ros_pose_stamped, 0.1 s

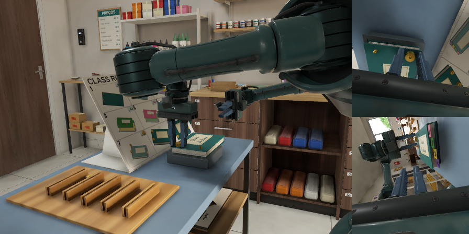R 465 -71 116, -16 98 -12, 2 -12 -99, 14. L 453 165 67, 0 0 -100, 97 22 0, 27. Base. Camera -121 743 322, 69 -69 -22, -71 -70 -3
right_pose: {position: {x: 0.4650, y: -0.0714, z: 0.1161}, orientation: {x: -0.745, y: -0.061, z: 0.054, w: 0.662}}
right_gripper: {position: 0.0138}
left_pose: {position: {x: 0.4532, y: 0.1652, z: 0.0673}, orientation: {x: 0.623, y: 0.783, z: 0.000, w: 0.001}}
left_gripper: {position: 0.0267}
base: {forward: 0.0000, left: 0.0000, turn_left: 0.000}

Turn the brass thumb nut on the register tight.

left_pose: {position: {x: 0.4532, y: 0.1652, z: 0.0673}, orientation: {x: 0.707, y: 0.707, z: 0.000, w: 0.001}}
left_gripper: {position: 0.0137}
